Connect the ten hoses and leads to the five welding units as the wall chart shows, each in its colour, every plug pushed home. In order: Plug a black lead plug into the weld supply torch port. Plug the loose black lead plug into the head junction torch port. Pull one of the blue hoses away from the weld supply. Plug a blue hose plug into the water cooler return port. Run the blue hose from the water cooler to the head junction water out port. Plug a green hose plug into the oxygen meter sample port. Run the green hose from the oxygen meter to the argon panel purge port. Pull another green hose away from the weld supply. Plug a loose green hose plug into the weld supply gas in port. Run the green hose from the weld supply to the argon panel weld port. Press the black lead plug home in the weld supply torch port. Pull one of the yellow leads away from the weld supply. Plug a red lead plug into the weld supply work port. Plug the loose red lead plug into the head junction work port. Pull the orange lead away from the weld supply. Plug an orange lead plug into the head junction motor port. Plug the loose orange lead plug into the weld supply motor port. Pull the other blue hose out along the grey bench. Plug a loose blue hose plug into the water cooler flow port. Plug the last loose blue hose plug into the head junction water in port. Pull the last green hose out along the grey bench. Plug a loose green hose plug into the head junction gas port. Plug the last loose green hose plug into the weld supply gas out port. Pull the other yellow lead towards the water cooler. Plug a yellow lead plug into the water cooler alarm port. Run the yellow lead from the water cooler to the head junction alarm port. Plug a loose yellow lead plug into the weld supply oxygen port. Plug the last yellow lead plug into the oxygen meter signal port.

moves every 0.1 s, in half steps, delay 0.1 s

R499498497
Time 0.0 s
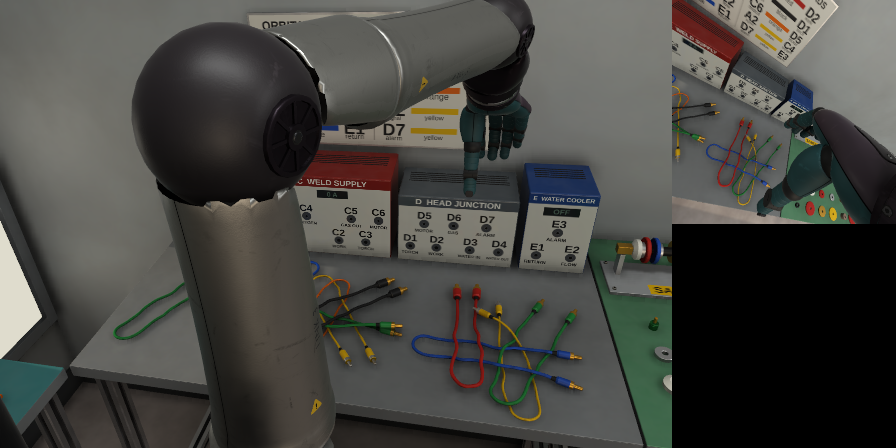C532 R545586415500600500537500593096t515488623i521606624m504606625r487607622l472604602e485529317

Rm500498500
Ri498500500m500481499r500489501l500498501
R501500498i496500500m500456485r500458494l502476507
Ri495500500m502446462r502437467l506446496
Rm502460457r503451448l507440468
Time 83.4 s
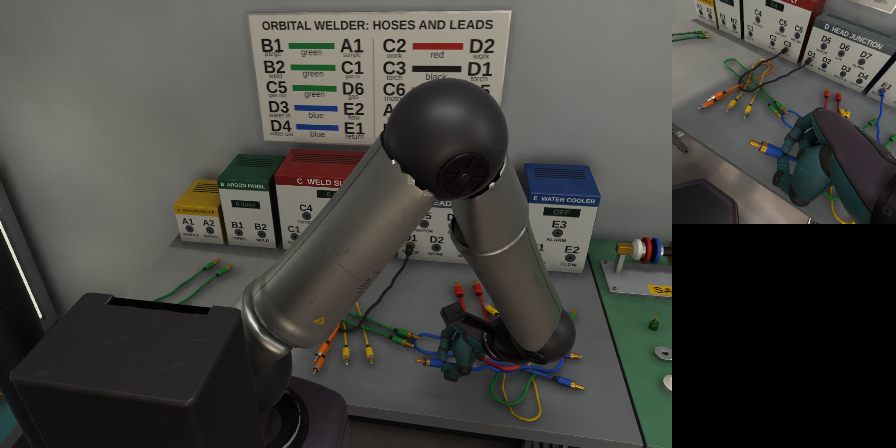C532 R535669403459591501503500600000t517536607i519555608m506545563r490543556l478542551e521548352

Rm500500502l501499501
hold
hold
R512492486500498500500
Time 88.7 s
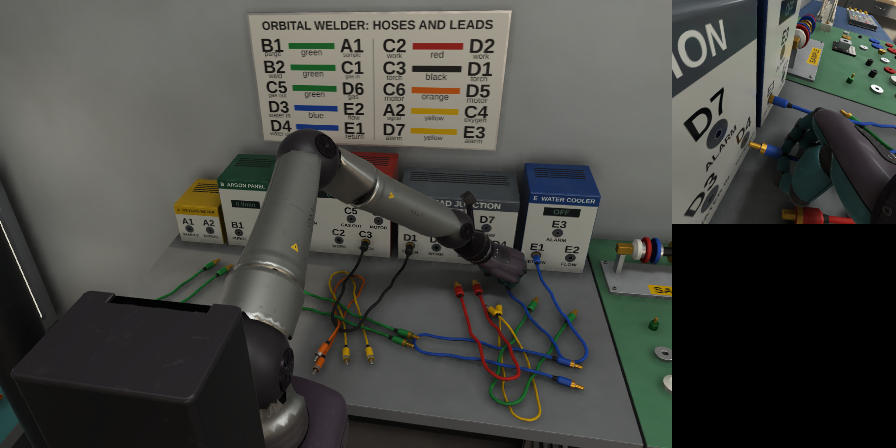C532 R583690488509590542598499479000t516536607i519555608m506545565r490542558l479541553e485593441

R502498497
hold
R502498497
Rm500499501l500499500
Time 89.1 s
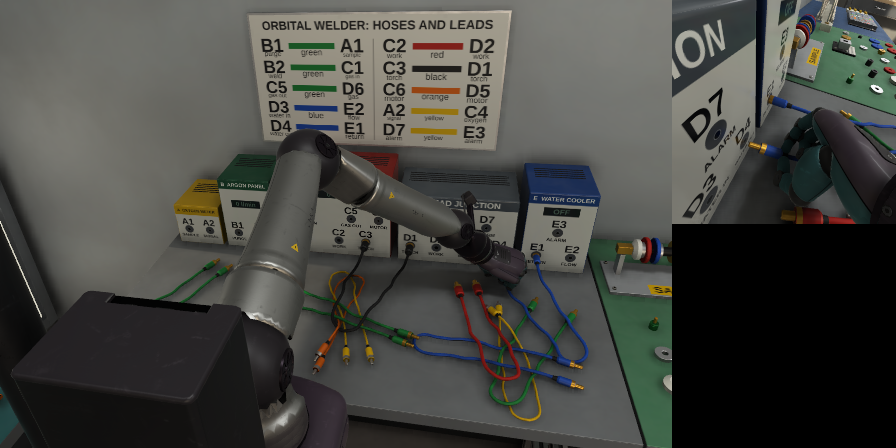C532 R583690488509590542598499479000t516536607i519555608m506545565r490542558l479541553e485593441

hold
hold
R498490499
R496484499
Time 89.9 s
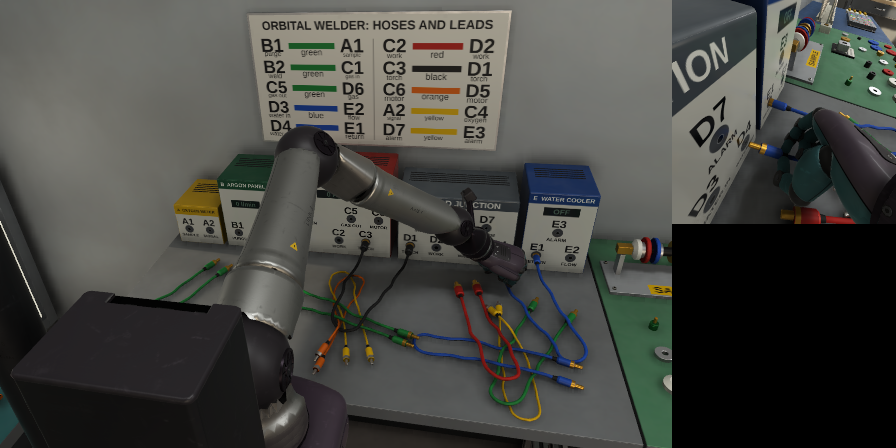C532 R583688488509590542598499479000t516536607i519555608m506544566r490542558l478540553e484591440

R500500500
R502500501
R503500507
R502498508
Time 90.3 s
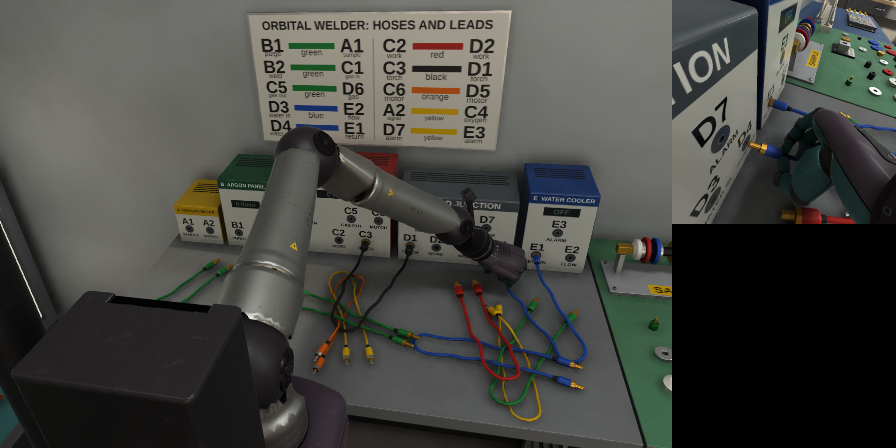C532 R583688489509590542598499479000t516536607i519555608m506544566r490542558l478540553e484592440

R496490509
R491482511
R490478512
R492480516
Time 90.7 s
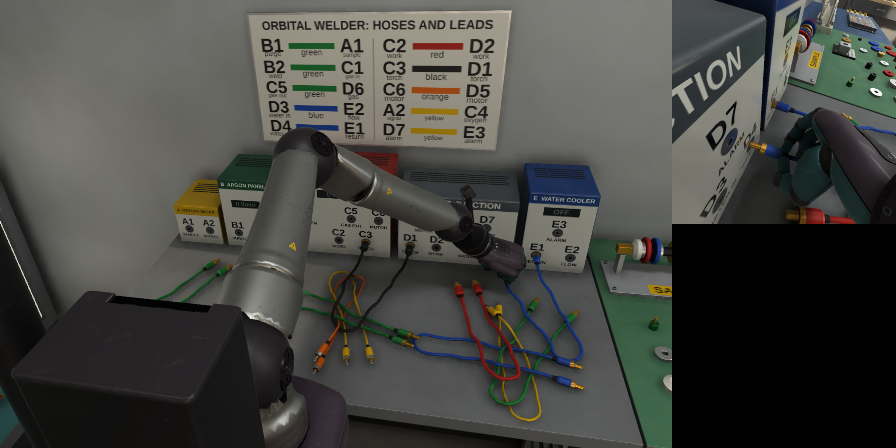C532 R583687490509590542598499479000t516536607i519555608m506544566r490542558l478540553e484592441

R493486517t502505497
R496490514i501494497m500501499r500500499l500501499
Rt502506497i501493496m500501498r500501498
Rt502507497l500501499
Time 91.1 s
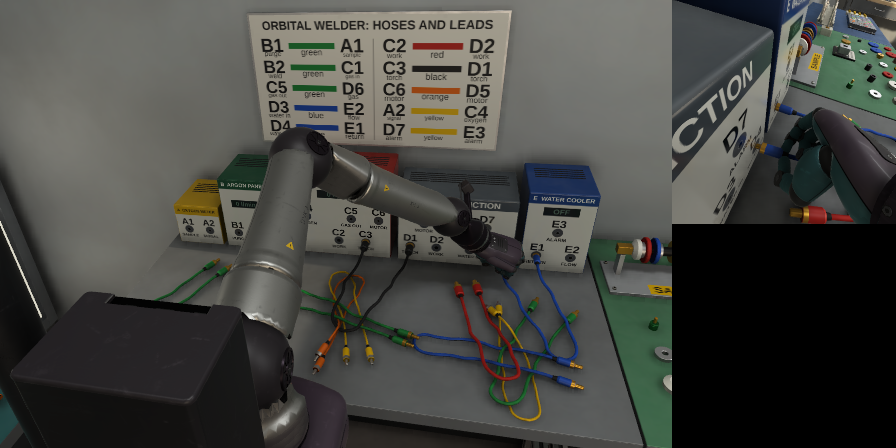C532 R582685492509590542598500479000t516536606i519556609m506544565r490542558l478541552e482592441

Ri502492495
Rt503508496m500500499l500500499
Rt503509495i502490494
R497496508t503514492i502485490m500500501l501500500
R497494512t504518489i504482487m500500501
R496494517t504518489m500500499
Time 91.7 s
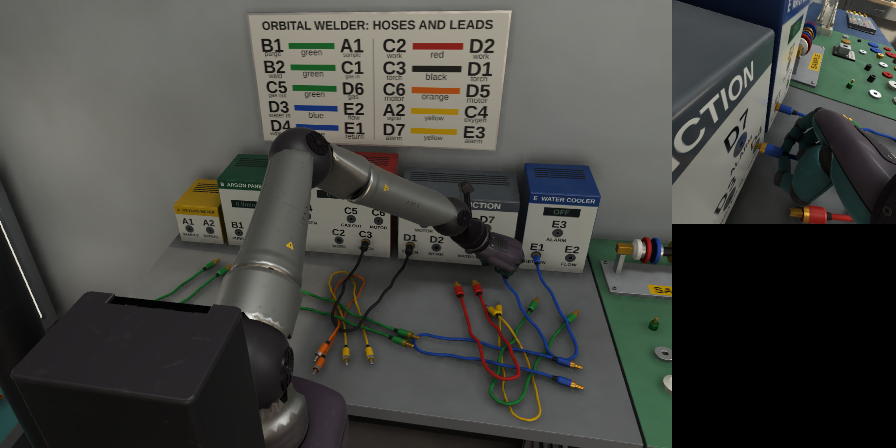C532 R582685492509590542598500479000t516537606i519555609m507545563r490543556l478542551e482592441

R496494521i504482487m500500499
R496492524
R497490527
R497490527
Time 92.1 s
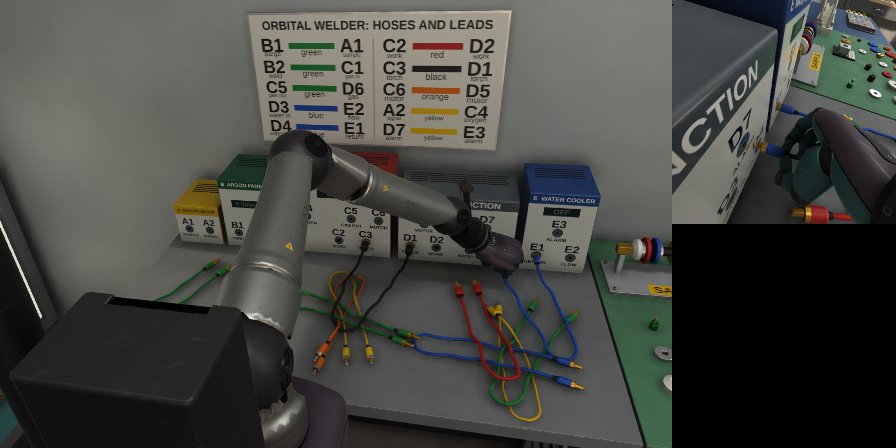C532 R582685492509590542598500479000t515538605i519555608m507545563r490543556l479542551e482593441

R497490529
hold
R497492527
R498494518
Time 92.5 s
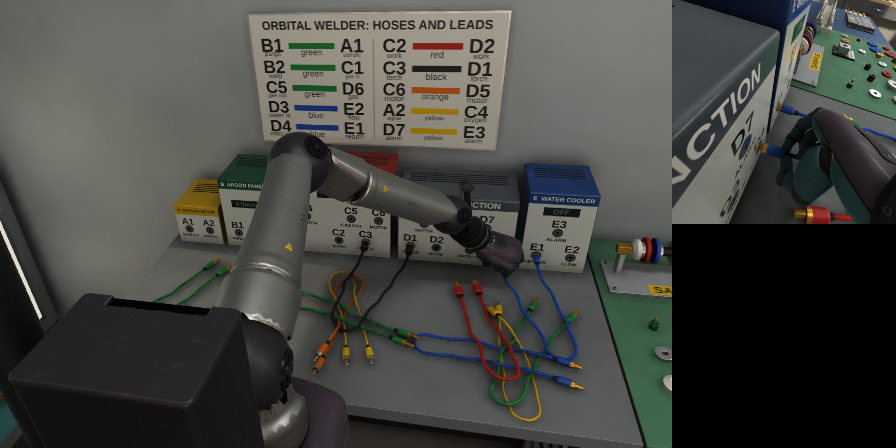C532 R582685493510591541598500478000t514539605i518556609m507545563r490543556l479542551e481594442

R498496506
R499496502
R497496501
R497496501
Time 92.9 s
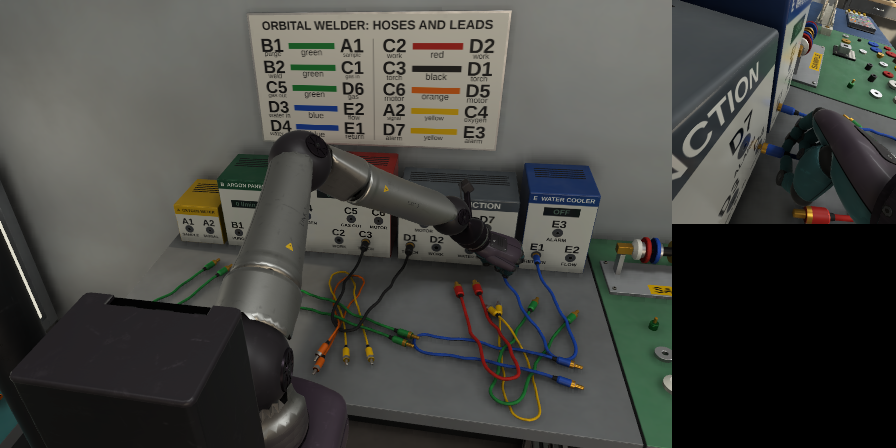C532 R582685492510590542598500479000t514538605i519555608m507545563r490543556l479542551e482593441

hold
hold
hold
R495494508
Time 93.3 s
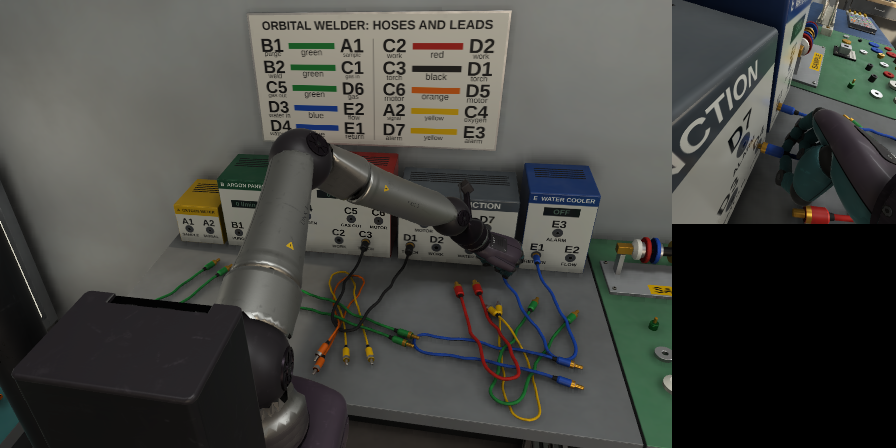C532 R582685492510590542598500479000t515538605i519555608m507545563r490543556l479542551e482593441

R494492513
R495490518
R495490523
R496488528
